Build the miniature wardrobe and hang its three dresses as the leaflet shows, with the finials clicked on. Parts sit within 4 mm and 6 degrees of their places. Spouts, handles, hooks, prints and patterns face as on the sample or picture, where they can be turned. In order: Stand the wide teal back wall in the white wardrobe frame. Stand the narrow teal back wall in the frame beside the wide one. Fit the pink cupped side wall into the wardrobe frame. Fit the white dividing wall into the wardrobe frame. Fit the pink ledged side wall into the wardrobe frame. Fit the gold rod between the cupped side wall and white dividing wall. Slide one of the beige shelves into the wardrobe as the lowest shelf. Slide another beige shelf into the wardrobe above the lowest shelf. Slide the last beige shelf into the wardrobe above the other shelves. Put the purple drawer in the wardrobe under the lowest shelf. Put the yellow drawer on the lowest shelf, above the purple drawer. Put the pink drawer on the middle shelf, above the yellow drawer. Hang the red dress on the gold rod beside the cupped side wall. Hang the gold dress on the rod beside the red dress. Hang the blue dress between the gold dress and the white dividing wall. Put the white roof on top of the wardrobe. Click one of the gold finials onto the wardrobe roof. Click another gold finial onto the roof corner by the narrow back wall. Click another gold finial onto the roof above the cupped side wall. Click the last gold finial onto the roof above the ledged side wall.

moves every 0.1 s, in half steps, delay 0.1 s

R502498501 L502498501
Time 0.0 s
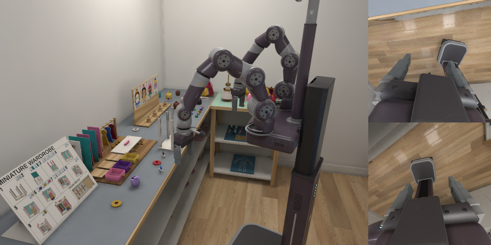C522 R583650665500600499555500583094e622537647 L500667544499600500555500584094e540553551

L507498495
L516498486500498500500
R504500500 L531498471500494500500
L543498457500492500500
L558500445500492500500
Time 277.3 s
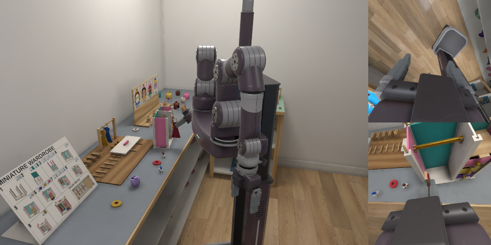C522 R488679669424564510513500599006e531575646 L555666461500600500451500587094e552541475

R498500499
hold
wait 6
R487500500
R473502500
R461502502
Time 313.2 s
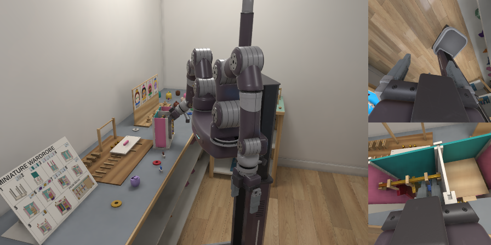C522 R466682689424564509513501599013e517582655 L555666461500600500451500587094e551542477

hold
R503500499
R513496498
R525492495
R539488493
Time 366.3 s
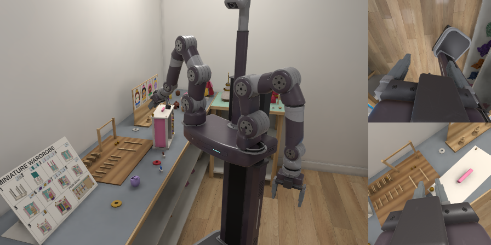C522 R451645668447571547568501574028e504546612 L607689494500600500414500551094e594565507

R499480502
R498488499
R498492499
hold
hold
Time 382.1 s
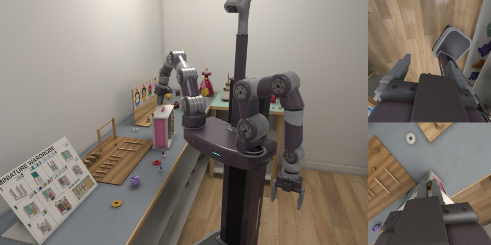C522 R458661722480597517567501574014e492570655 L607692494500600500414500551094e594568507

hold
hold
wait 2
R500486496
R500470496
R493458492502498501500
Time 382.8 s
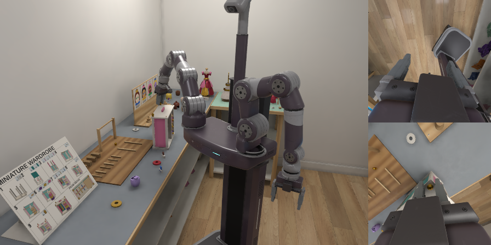C522 R458659722480597517567501574028e492569655 L607692494500600500414500551094e594568507

R485456485500496500500
R466468475501492498500
R448486466501486498500
R432506453500480500500
R420522445500478500500
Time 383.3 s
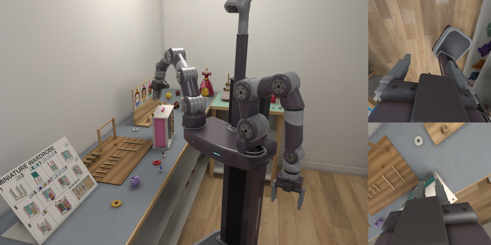C522 R451651717480597516562500578028e490565650 L607693494500600500414500551094e594568507

R417536443500478500500
R419548444499478502500
R422556446499480502500
R425558450501484503500
R427562450501486503500
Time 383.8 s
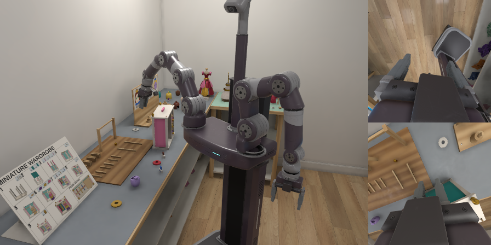C522 R429662702477597512545500589028e478570647 L607692494500600500414500551094e594568507

R427564450499486502500
R427566453499488502500
R429566454499490502500
R429568454499492502500
R429568454499492502500
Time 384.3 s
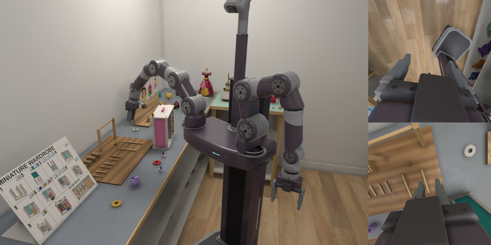C522 R409680689475597508534501594028e465582646 L607692494500600500414500551094e594568507

R431568455501492503500
R435564457501494503500
R444554464499494502500
R458542472
R472528481501498503500
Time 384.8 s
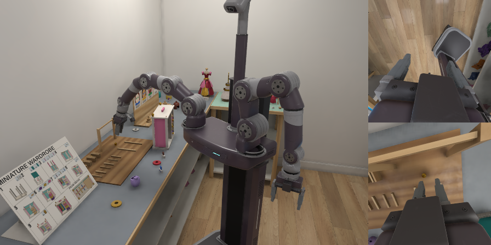C522 R392698677475597506527501596028e452599643 L607692494500600500414500551094e594568507

R483516489502498501500
R492508494
R496504495
R496500498
hold
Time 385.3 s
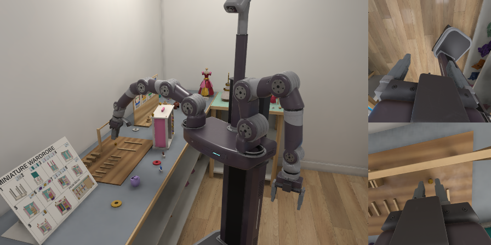C522 R387703674475597506526501597028e449605641 L607692494500600500414500551094e594568507

hold
hold
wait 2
R504498500
hold
hold
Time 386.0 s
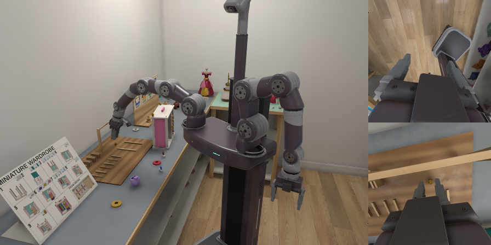C522 R387703674475597506526501597028e449605641 L607692494500600500414500551094e594568507

hold
R501510498
R501524498
R501534498
R503536499
R503530499
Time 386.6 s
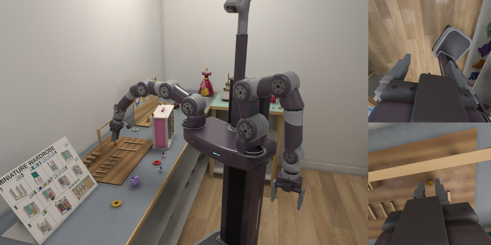C522 R387708674475597506526501597028e448609642 L607692494500600500414500551094e594568507

R501522498
R501512498
R501506498
hold
hold
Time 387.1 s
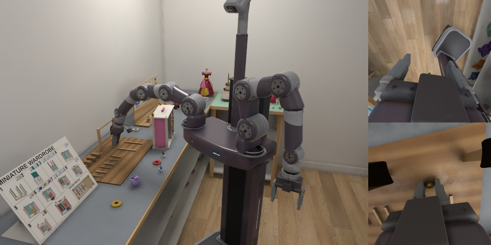C522 R387714674475597506526501597028e448614642 L607692494500600500414500551094e594568507

R501498498
R501498498500500500472
hold
hold
hold
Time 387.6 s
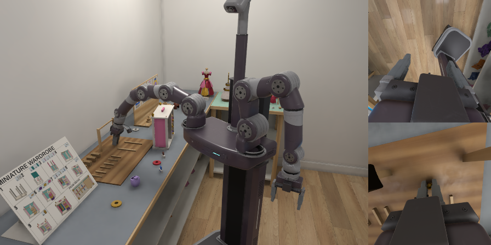C522 R387714674475597506526501597014e448614642 L607692494500600500414500551094e594568507

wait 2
R501484498
R503470499
R503454499
R505442498
R519436499
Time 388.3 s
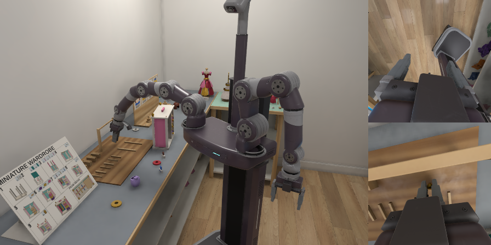C522 R387707674474596506526501597014e448609642 L607692494500600500414500551094e594569507

R536434501500498500500
R551428502
R561422500499498497500
R566418498499498497500
R570418500501496498500
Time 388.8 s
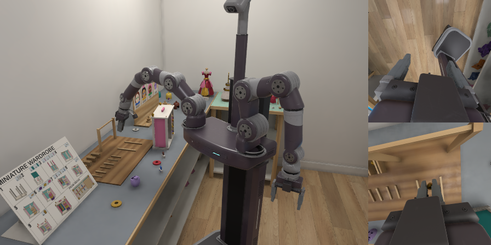C522 R399688675474596506525500597014e456589641 L607692494500600500414500551094e594568507

R572422497
R575424494499498497500
R579428491499496497500
R581432488
R584436485499496497500
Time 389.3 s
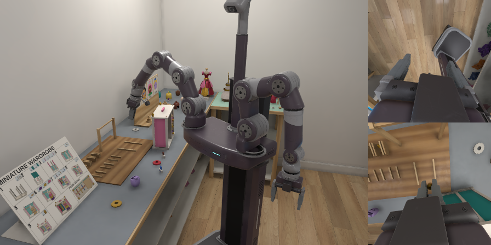C522 R419667674474596506522500598014e472567636 L607692494500600500414500551094e594568507

R586440482
R590446479498496499500
R592454478498496499500
R595464477499496497500
R597476478499496497500
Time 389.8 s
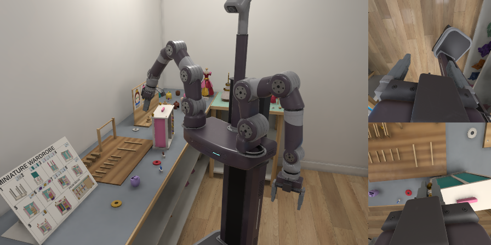C522 R443652670473596505518500598014e491553626 L607693494500600500414500551094e594568507

R597496478499496497500
R590512479499496497500
R573520482499496497500e526492489
R555520486
R538516493501498498500
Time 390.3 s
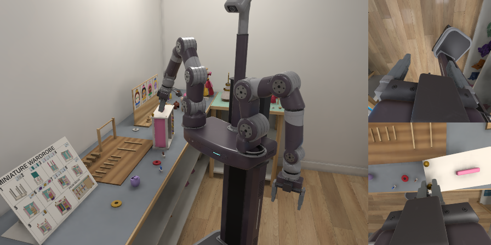C522 R466652665473596504515500599014e504548618 L607692494500600500414500551094e594568507

R523512494
R513506496
R507502499
R503500499
Re495496509
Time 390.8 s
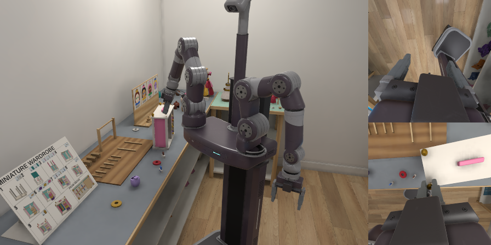C522 R471655664473596504514500599014e506548617 L607693494500600500414500551094e594568507

hold
R498500499
hold
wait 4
R501506498
R503514499
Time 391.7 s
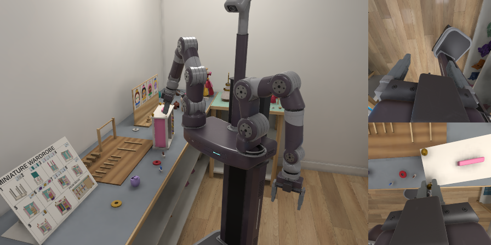C522 R471655664473596504514500599014e506548618 L607693494500600500414500551094e594568507

R502516501
R500512500
R498510499
R498506499
R498502499
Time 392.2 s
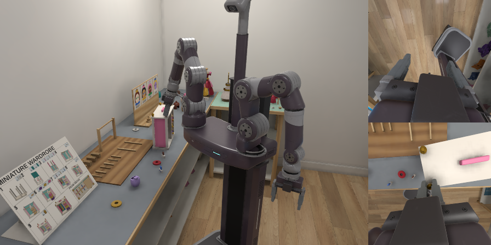C522 R472659664474596504514500599014e505549620 L607693494500600500414500551094e594568507

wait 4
R498500499
hold
R498500499
hold
hold
R496506498
R496510500
R496516500
